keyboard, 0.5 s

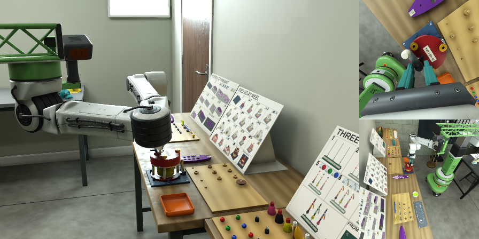R -84 423 1180, 0 100 0, 98 0 -19, 27. Base. Camera 564, 0 27 96, 100 1 0

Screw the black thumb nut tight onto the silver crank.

> e20 x27
